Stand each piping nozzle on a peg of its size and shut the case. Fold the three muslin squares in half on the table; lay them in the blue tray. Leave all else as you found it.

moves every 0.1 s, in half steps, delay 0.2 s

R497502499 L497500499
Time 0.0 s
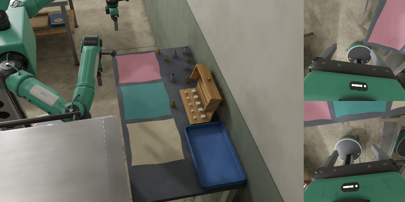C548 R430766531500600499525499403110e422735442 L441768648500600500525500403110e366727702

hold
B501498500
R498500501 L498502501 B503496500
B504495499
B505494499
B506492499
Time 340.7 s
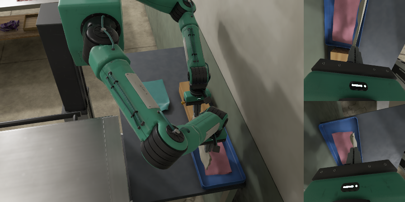C548 R557768423500600500402500482002e507664363 L549768468504598480402500481002e534694569

R476536497e506510504 L477538499e489520491
R474536498499500498500 L474538498499500498500e486522490
R482536497501500496500 L481536500501500496500e488520489
R505532503501500491500 L504534505501500491500e493514490
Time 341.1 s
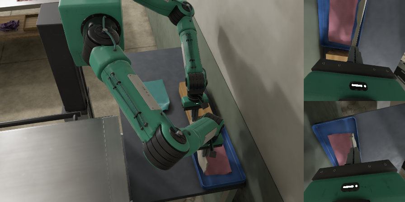C548 R554777423500600500402500482002e508667364 L546777467504598480402500481002e531698568

R525530507502500487500 L528530508501498489500
R538528509502500487500 L542526512502498487500
R541526510502500487500 L542526512502498487500
R541524510501500485500 L539526511502496487500
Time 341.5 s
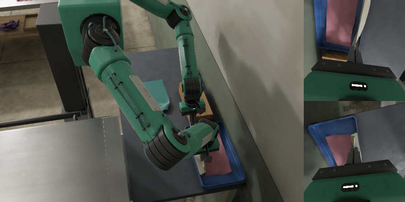C548 R558786423508600502402508482002e510671366 L550786468512597481402508480002e530701566

R538524509501500485500 L539524511501496485500
R538526509502500487500 L539524511503498484500
R540526508502500487500 L542524512504498486500
R540526508501500485500 L542524512502496487500
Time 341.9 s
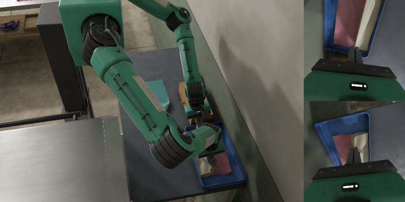C548 R566791425517599503403517482002e513676370 L558791470521596483404517478002e529703564

R540524508501500485500 L542524512502496487500e494504481
R537524509502500487500 L539524511502498487500
R536522507502500487500 L537522509502498487500
R532520507502500487500 L530520509502498487500
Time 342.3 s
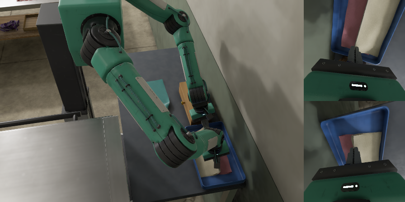C548 R575798427527596505405527482002e516681374 L567797471530594485406526477002e527704560

R527516506501500489500e512518519 L528516510501498489500
R521512506501500491500e512514517 L523512507501498491500
R518508505500500494500 L517508507502498493500
R511506501501502496500 L510504505
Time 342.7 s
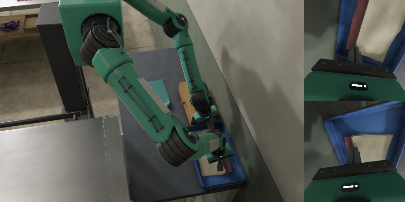C548 R583803428535593507408536483002e518685377 L574803473538591487409535476002e525706557

R505502503 L506502504
R501498502499500498500 L503498503501500497500
L499496504
R498498501
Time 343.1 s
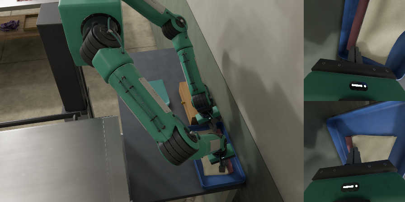C548 R585804428537593507409537483002e518687378 L576804473540591488410537476002e524707555

hold
R498498501500500500522 L499498503500498500522
hold
hold
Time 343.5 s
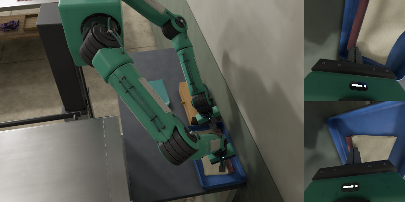C548 R585804428537593507409538483002e518687378 L576804473541591488410537476002e524707555

hold
hold
hold
hold
R497494503 L499494503
